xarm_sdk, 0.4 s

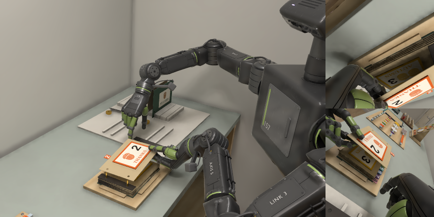R 436 -341 921, 0 1 -100, 61 79 0, 54, tips 15 -1 124, 15 91 125, 6 44 74, -10 40 66, -21 39 59. L 405 -174 942, 80 -60 2, 12 19 97, 0, tips 14 -39 125, 24 -53 126, 6 -55 125, -11 -43 57, -22 -42 51. Base. Camera 567 738 1528, -18 -89 -42, -98 17 7
right.set_servo_cartesian([436.5, -341.1, 921.1, 179.8, -0.4, 142.2])
right.set_gripper_position(476)
right.move_thumb(15.1, -1.1, 124.0)
right.move_index(15.0, 91.5, 125.2)
right.move_middle(6.0, 43.9, 74.0)
right.move_ring(-10.0, 40.3, 66.1)
right.move_little(-21.2, 38.7, 59.4)
left.set_servo_cartesian([404.9, -174.4, 941.9, 88.8, 12.9, 52.9])
left.set_gripper_position(0)
left.move_thumb(13.7, -38.8, 125.2)
left.move_index(23.8, -53.0, 126.1)
left.move_middle(5.7, -54.5, 125.3)
left.move_ring(-10.5, -42.9, 57.4)
left.move_little(-22.0, -41.7, 51.5)
base.move(0.0, 0.0, 0.0)

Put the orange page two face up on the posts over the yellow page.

right.set_servo_cartesian([436.4, -341.5, 921.0, 179.8, -0.4, 142.2])
right.set_gripper_position(447)
right.move_thumb(15.1, 1.7, 124.2)
right.move_index(14.9, 91.3, 126.1)
right.move_middle(6.0, 43.9, 73.9)
right.move_ring(-10.0, 40.2, 66.0)
right.move_little(-20.9, 38.7, 59.5)
left.set_servo_cartesian([406.8, -172.6, 939.9, 88.8, 13.4, 53.0])
left.set_gripper_position(5)
left.move_thumb(14.9, -48.0, 122.1)
left.move_index(22.4, -47.2, 123.9)
left.move_middle(5.8, -50.8, 123.4)
left.move_ring(-9.8, -42.5, 56.9)
left.move_little(-21.7, -41.7, 51.4)
